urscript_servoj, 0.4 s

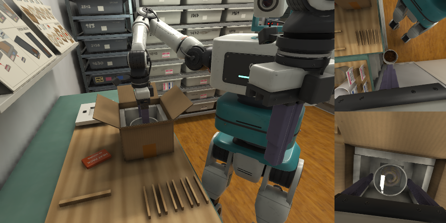R joints 11 118 -18 139 -75 67 -103, 267 -359 93, 0 0 -100, -62 -78 0, 124. L joints 135 28 -112 100 -52 86 -63, 407 112 254, 0 0 -100, -81 58 0, 0. Torso joints 353. Base. Camera 737 132 488, -70 -55 -45, -61 79 -3
servoj([0.1999, 2.0543, -0.3200, 2.4330, -1.3125, 1.1607, -1.7897]) # right
rq_move(7) # right
servoj([2.3519, 0.4927, -1.9565, 1.7441, -0.9005, 1.5022, -1.0997]) # left
rq_move(255) # left
set_torso([0.353])
set_base([0.000, 0.000, 0.0000])

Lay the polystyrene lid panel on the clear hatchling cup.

servoj([0.2333, 2.0711, -0.3018, 2.4292, -1.2629, 1.1904, -1.8073]) # right
rq_move(8) # right
servoj([2.3527, 0.4944, -1.9564, 1.7459, -0.9004, 1.5021, -1.0994]) # left
set_base([0.000, 0.000, -0.0004])
